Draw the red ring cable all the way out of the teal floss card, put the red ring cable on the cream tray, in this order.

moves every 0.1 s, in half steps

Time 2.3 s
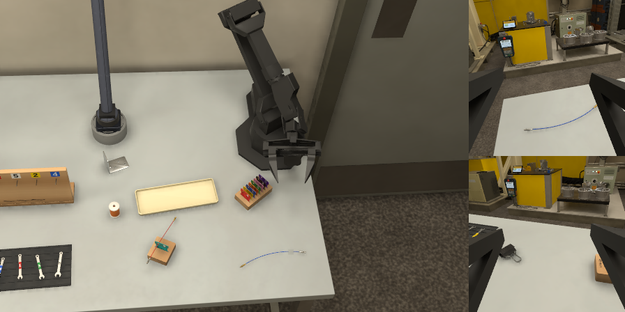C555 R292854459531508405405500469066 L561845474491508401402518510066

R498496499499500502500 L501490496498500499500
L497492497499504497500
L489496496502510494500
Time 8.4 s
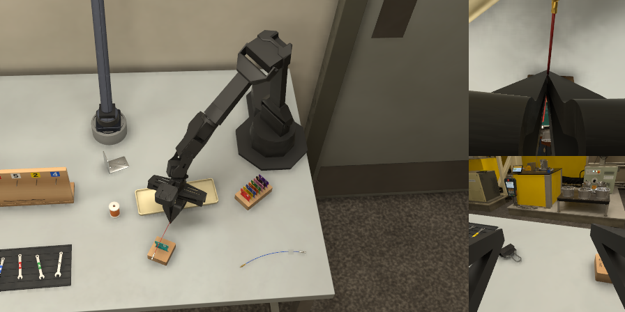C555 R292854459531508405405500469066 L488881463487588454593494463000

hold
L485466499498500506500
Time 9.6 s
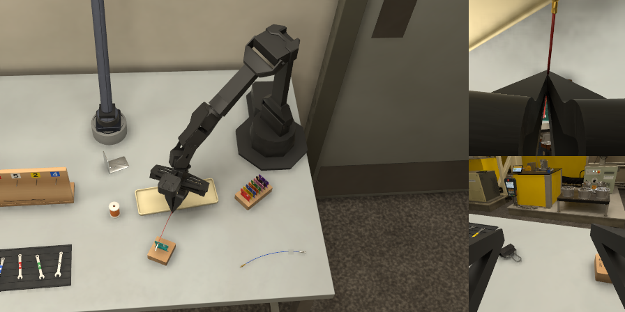C555 R292854459531508405405500469066 L490878469486588455593496463000

L513480544
L512480540
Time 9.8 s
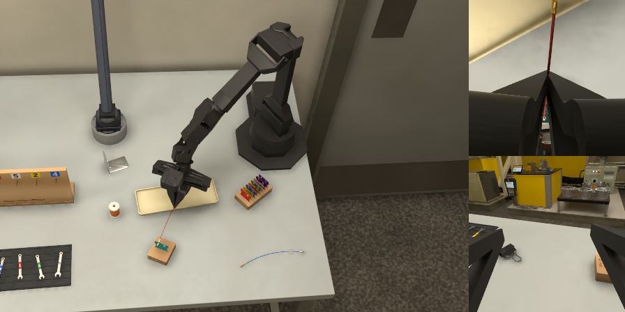C555 R292854459531508405405500469066 L491877472485588455593496463000

L508480532
L504482520
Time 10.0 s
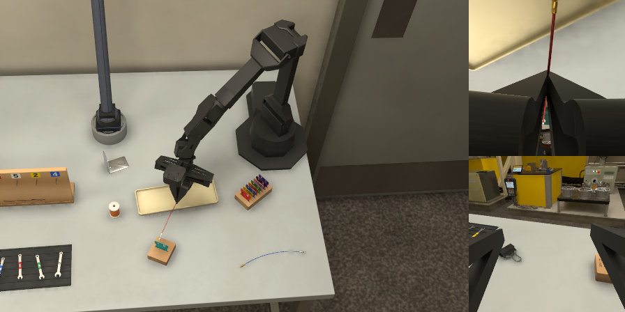C555 R292854459531508405405500469066 L492877475485588455593496462000

hold
hold
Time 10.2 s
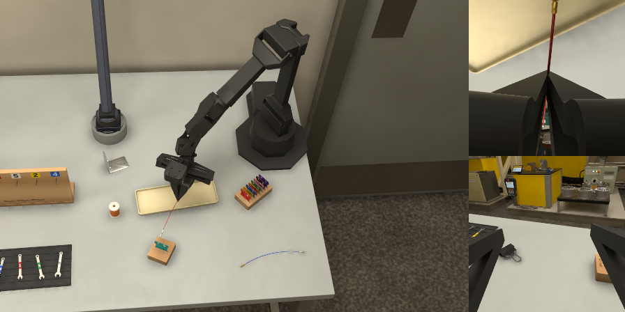C555 R292854459531508405405500469066 L493877476485588455593496462000

L497486501496500505500
hold
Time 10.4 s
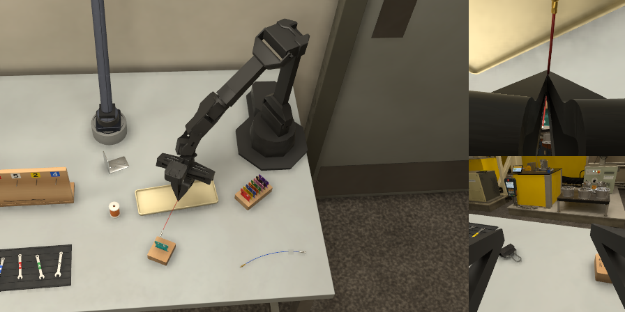C555 R292854459531508405405500469066 L493877477485588455593496462000

hold
hold
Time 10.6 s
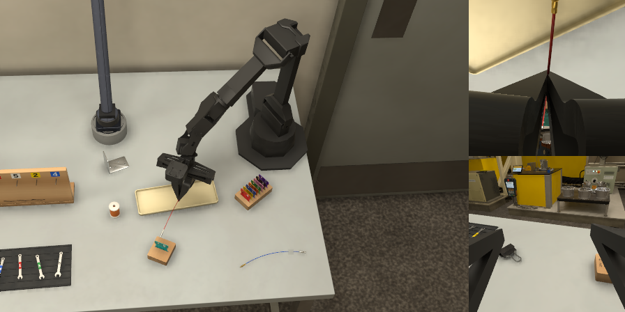C555 R292854459531508405405500469066 L493877477485588455593496463000

hold
L492484499
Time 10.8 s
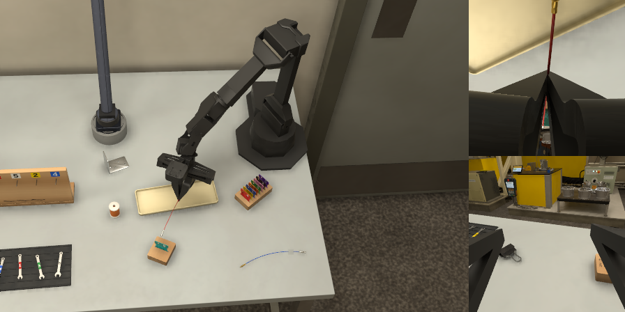C555 R292854459531508405405500469066 L493877477485588455593496463000

L493484502497504503500
L492484504495512503500
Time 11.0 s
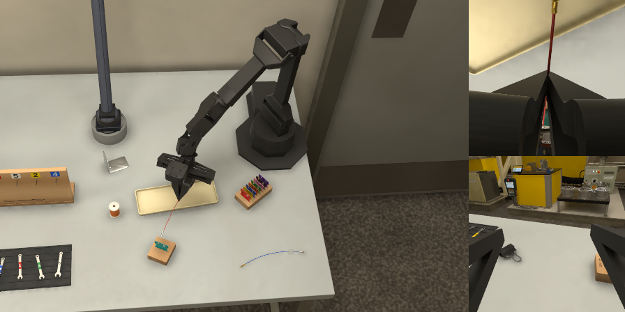C555 R292854459531508405405500469066 L493877477485588455593496463000

L495484509494524500500
L497484514493538496500
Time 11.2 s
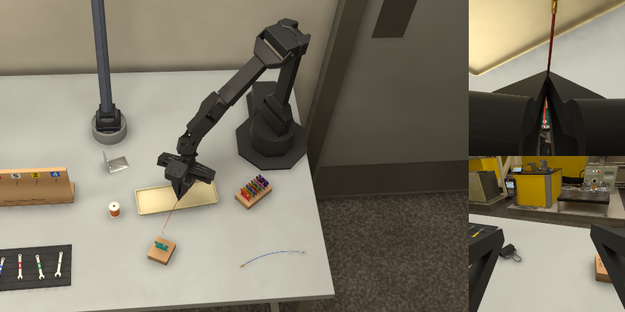C555 R292854459531508405405500469066 L493877477484588455591495458000

L502486520492552493500
L504490525490564491500
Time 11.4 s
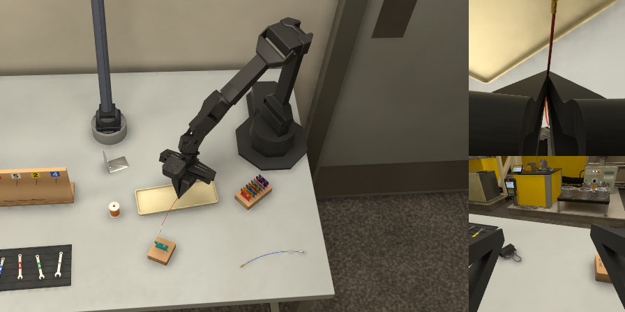C555 R292854459531508405405500469066 L493877479481588456584491446000

L508494526489570488500
L510500527489572488500
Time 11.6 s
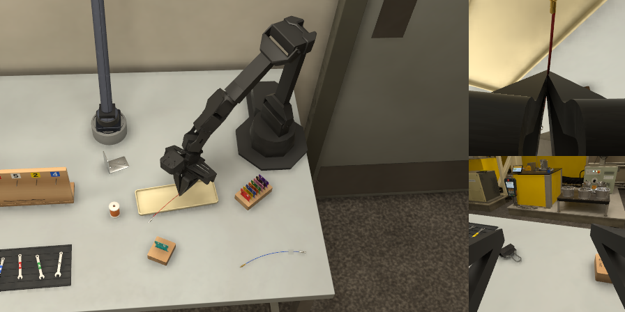C555 R292854459531508405405500469066 L494877481476588458570486430000

L510506527491572489500
L508514526492568491500
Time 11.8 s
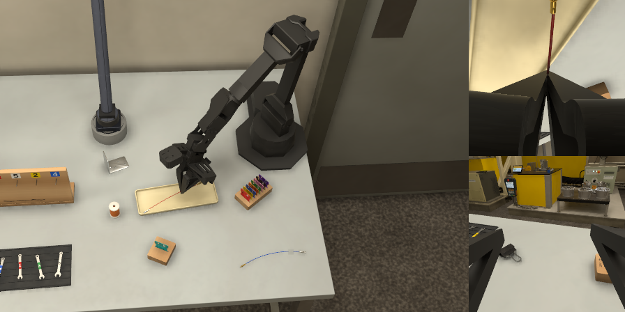C555 R292854459531508405405500469066 L495878484472588462552481417000

L508520521494556494500
L505524516494542498500
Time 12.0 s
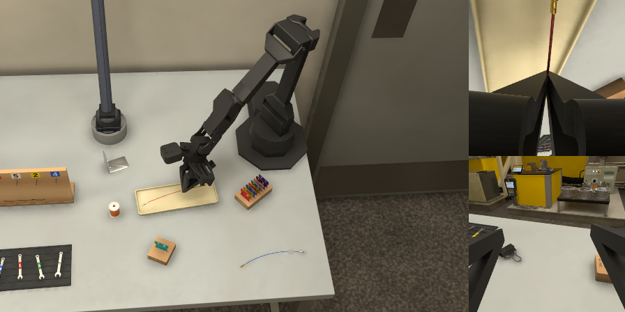C555 R292854459531508405405500469066 L495880486468589467534478409000

L503526509496528501500
L503528505
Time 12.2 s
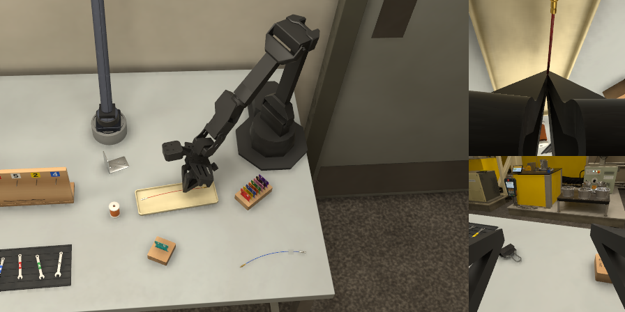C555 R292854459531508405405500469066 L496882487466588468526477406000

L501526503500506500500
L500518500
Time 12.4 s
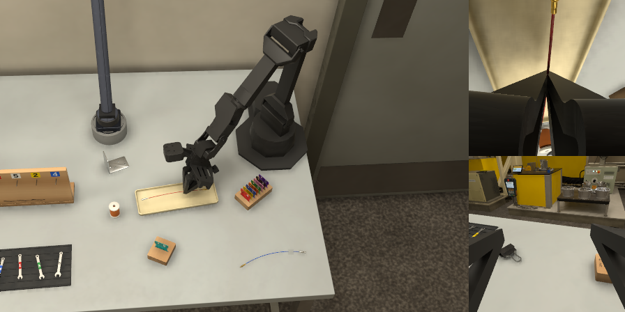C555 R292854459531508405405500469066 L496885488464588470522477405000

L501510498
hold
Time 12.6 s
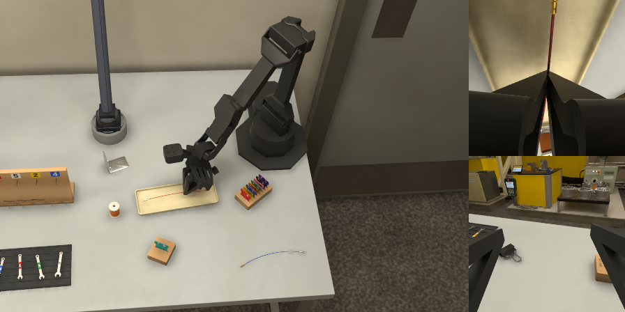C555 R292854459531508405405500469066 L496886488465589470522477405000

hold
hold
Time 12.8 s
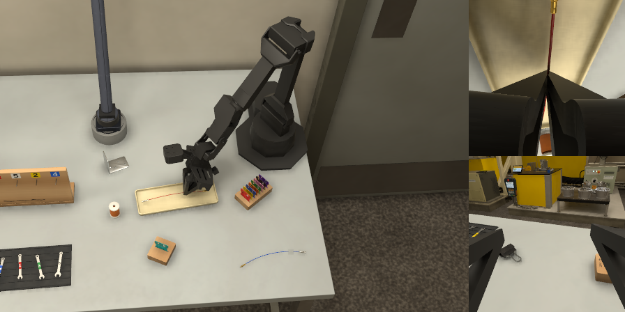C555 R292854459531508405405500469066 L496886488465589470521477405000

hold
hold
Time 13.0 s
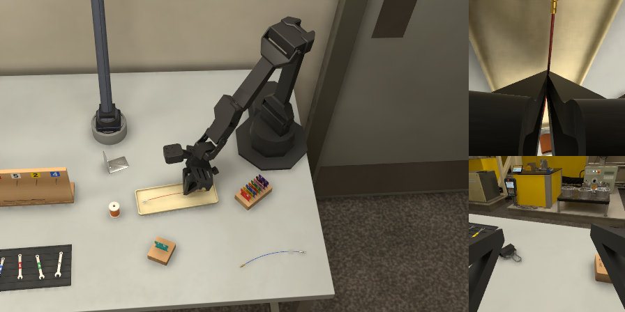C555 R292854459531508405405500469066 L496886488465589470521477405000

hold
hold
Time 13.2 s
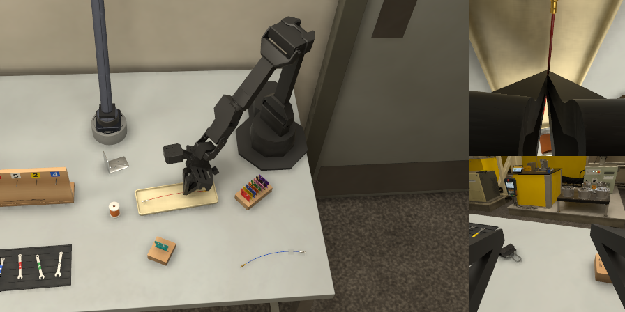C555 R292854459531508405405500469066 L496886488465589470521477405000

hold
hold
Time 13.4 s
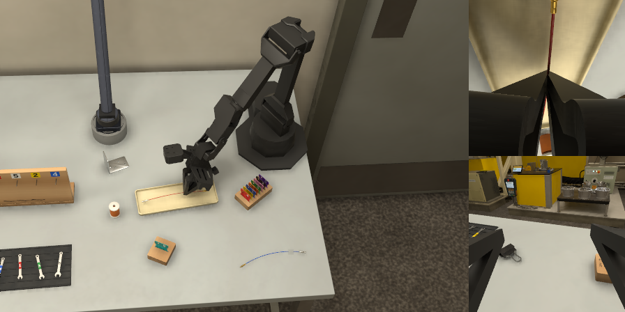C555 R292854459531508405405500469066 L496886488465589470521477405000

hold
hold
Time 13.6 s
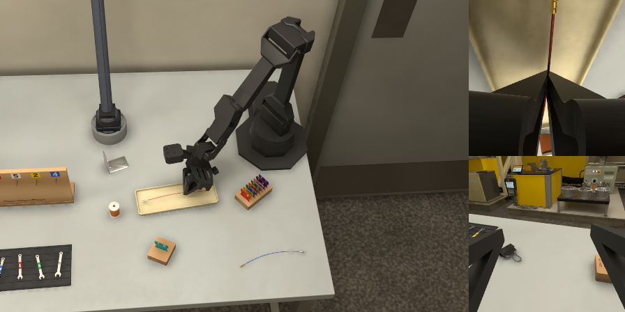C555 R292854459531508405405500469066 L496886488465589470521477405000

hold
hold
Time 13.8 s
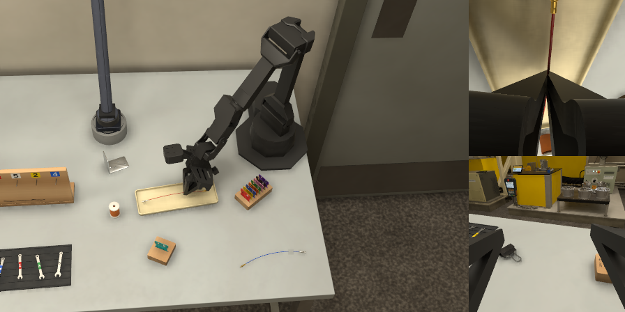C555 R292854459531508405405500469066 L496886488465589470521477405000

hold
hold
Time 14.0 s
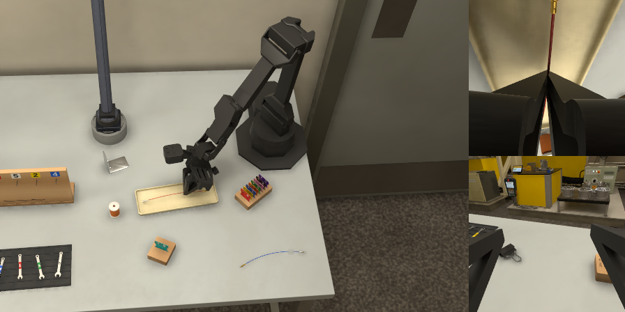C555 R292854459531508405405500469066 L496886488465589470521477405000

hold
hold
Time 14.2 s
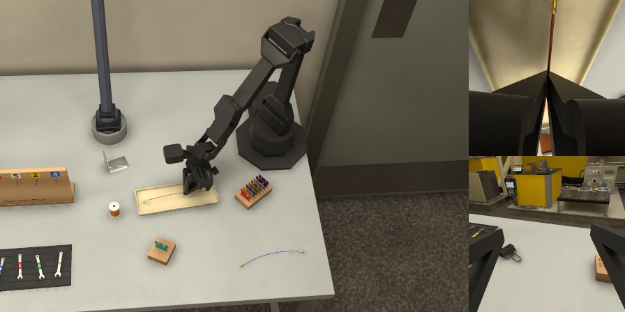C555 R292854459531508405405500469066 L496886488465589470521477405000

hold
hold
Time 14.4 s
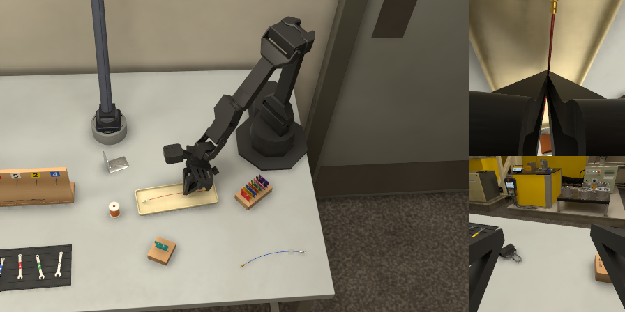C555 R292854459531508405405500469066 L496886488465589470521477405000

hold
hold
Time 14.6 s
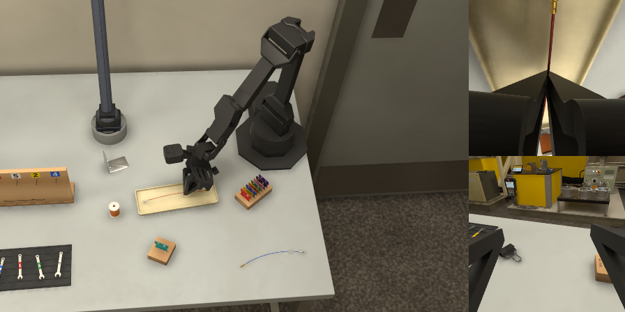C555 R292854459531508405405500469066 L496887488465589470521477405000

hold
hold
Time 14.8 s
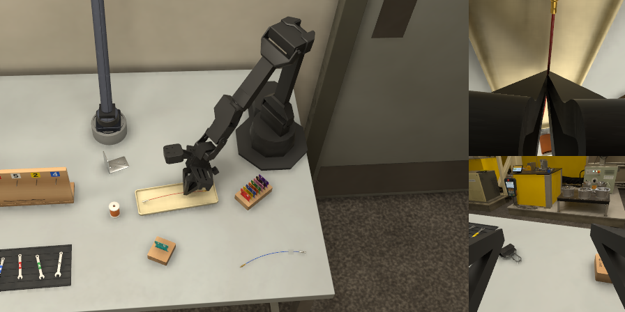C555 R292854459531508405405500469066 L496887488465589470521477405000

hold
hold
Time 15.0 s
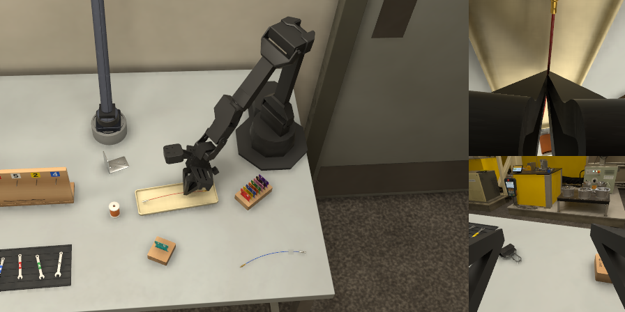C555 R292854459531508405405500469066 L496887488465589470521477405000

hold
hold
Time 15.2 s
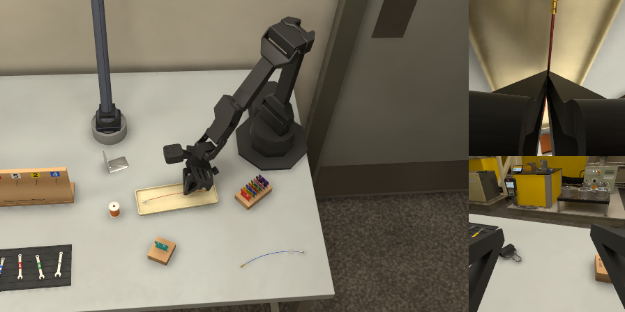C555 R292854459531508405405500469066 L496887488465589470521477405000

hold
hold
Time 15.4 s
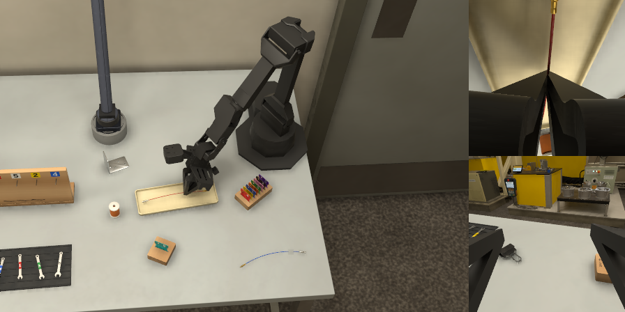C555 R292854459531508405405500469066 L496887488465589470521477405000

hold
hold
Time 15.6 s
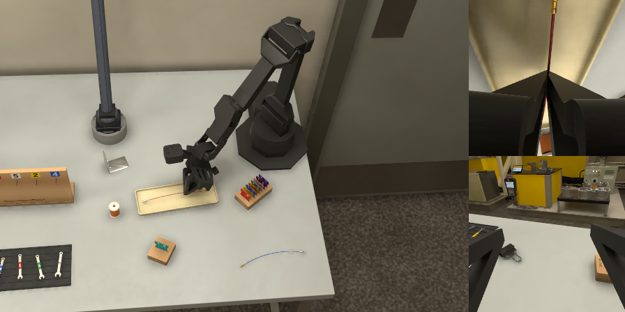C555 R292854459531508405405500469066 L496887488465589470521477405000

hold
hold
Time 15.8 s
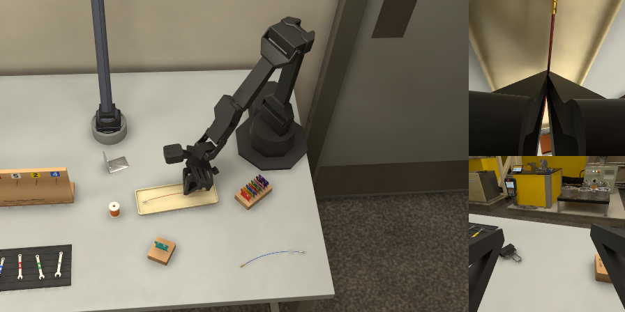C555 R292854459531508405405500469066 L496887488465589470521477405000

hold
hold
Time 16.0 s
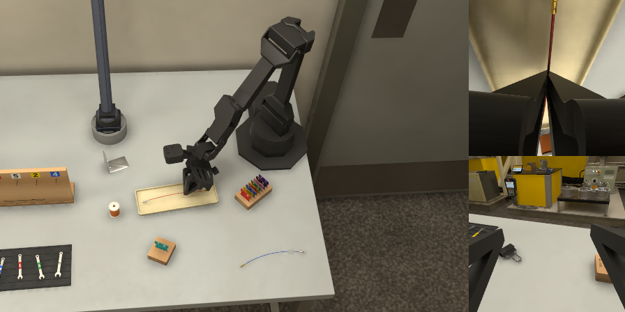C555 R292854459531508405405500469066 L496887488465589470521477405000

hold
hold
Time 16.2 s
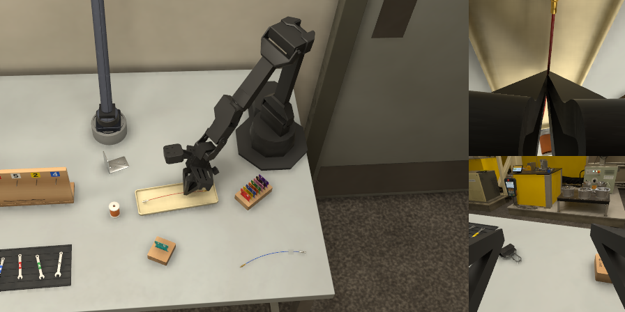C555 R292854459531508405405500469066 L496887488465589470521477405000

hold
hold
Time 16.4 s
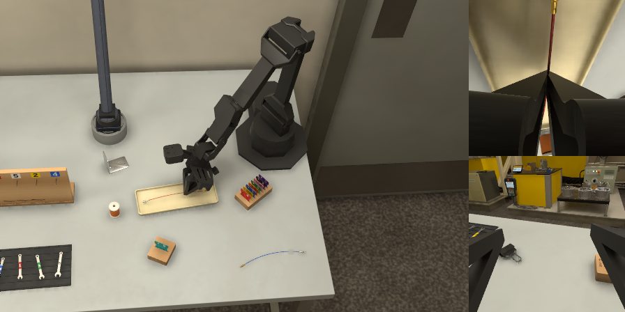C555 R292854459531508405405500469066 L496887488465589470521477405000

hold
L499500496
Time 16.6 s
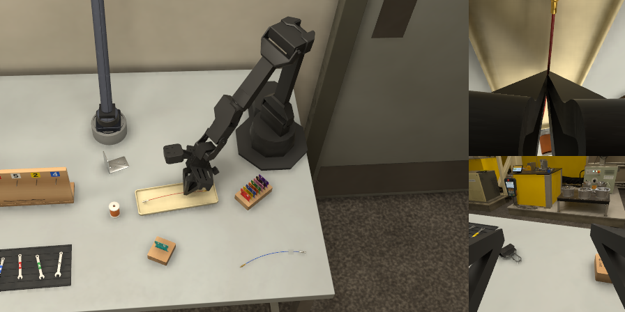C555 R292854459531508405405500469066 L496887488465589470521477405000

L499502496497500501514
hold
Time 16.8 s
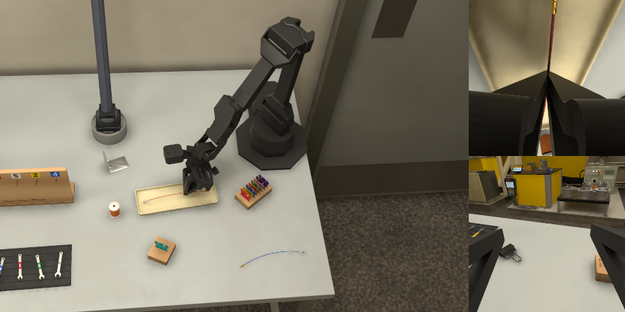C555 R292854459531508405405500469066 L496887488465589470521477405000

hold
L501498498499498502500
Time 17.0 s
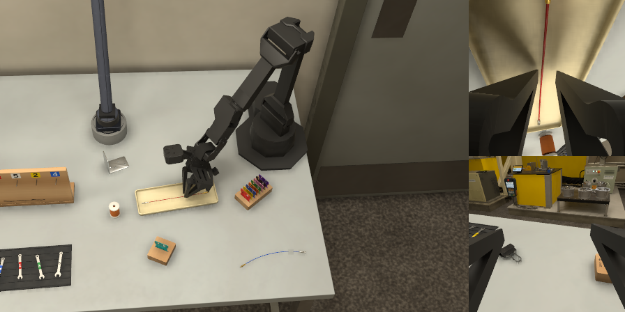C555 R292854459531508405405500469066 L496887488465589470521476405013

hold
L499496497
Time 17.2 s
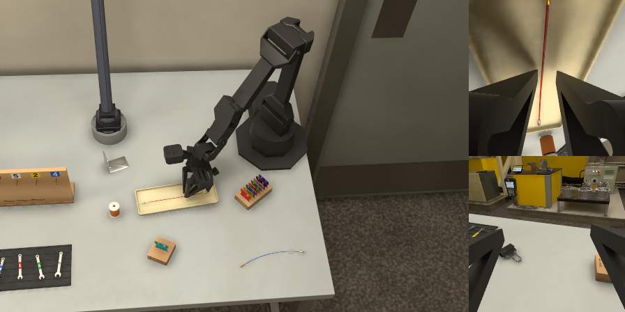C555 R292854459531508405405500469066 L496887488465589470521476405014

L499492497499498502507
L501486498
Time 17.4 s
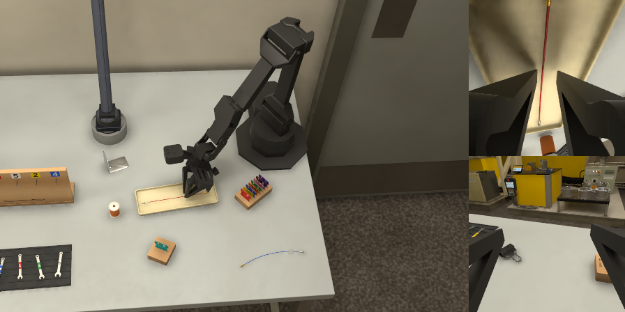C555 R292854459531508405405500469066 L496887488465589470521476405019

L500472500499498504519
L501444503496498507500
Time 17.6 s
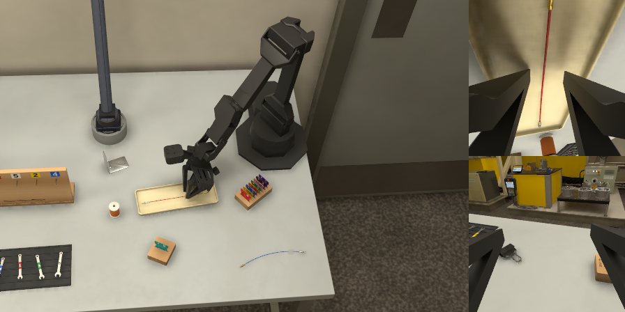C555 R292854459531508405405500469066 L497887489465589471521477405030

L505416504493500508528
L508390507490500511500
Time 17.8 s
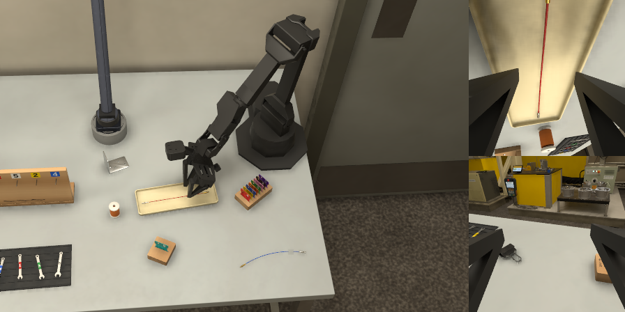C555 R292854459531508405405500469066 L498882489465588470522476405047

L510376509487500515519
L504384506486502516500
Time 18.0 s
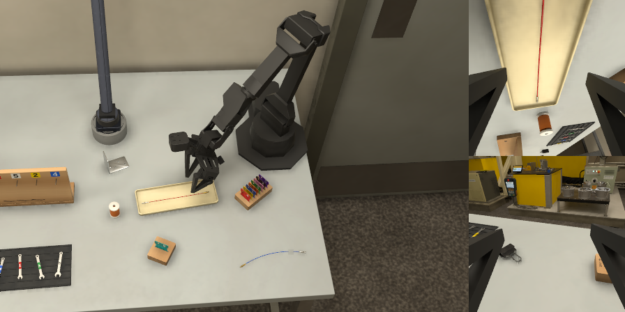C555 R292854459531508405405500469066 L499875490463587468523475406065

L499402504489502515500
L494434500
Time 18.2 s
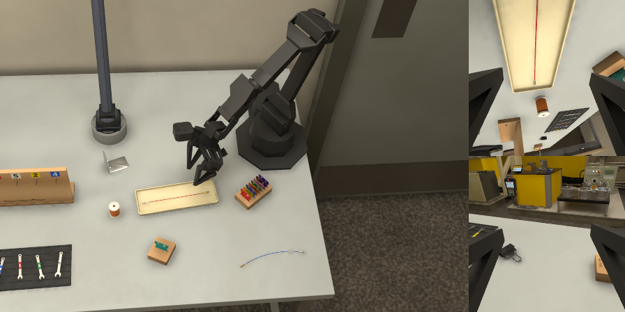C555 R292854459531508405405500469066 L500867491460585466523473406066

hold
hold
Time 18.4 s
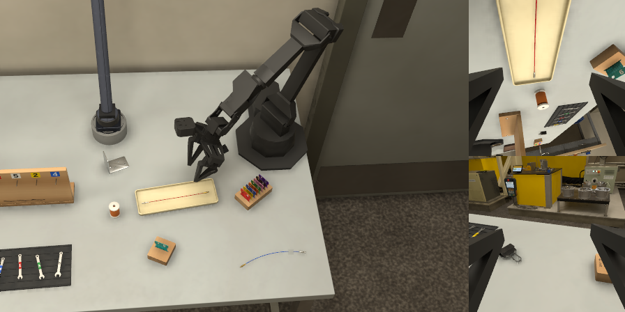C555 R292854459531508405405500469066 L500865492459585466523473407066

hold
L490476492
hold
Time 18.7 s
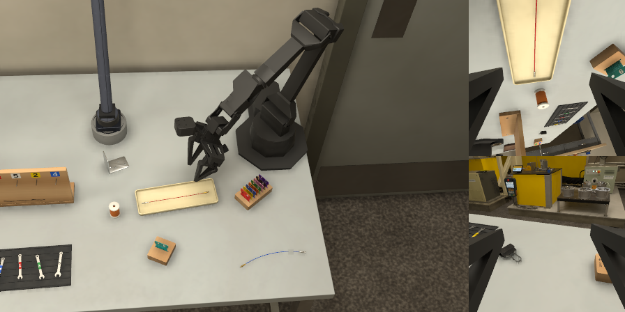C555 R292854459531508405405500469066 L500865492459585466523473407066

hold
L490478492
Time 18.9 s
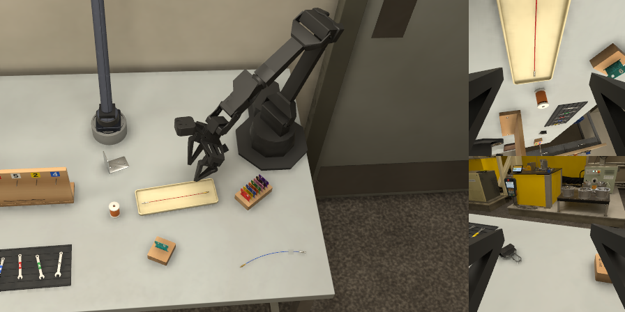C555 R292855459531508405405500469066 L500865492459585466523473406066

hold
hold
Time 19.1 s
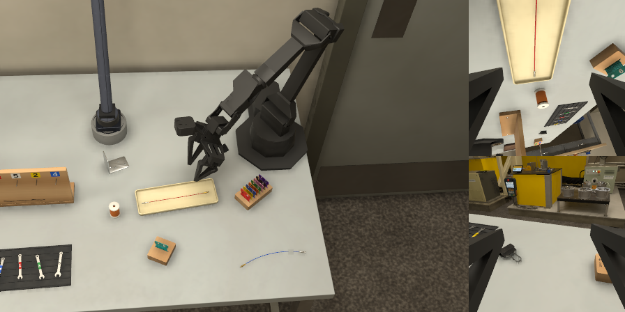C555 R292855459531508405405500469066 L500865492459585466523473406066

hold
hold
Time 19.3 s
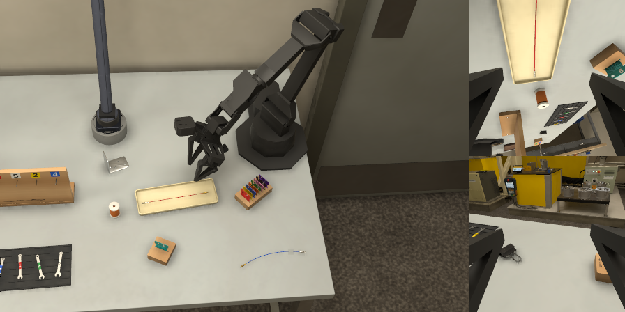C555 R292855459531508405405500469066 L500865492459585466523473406066

hold
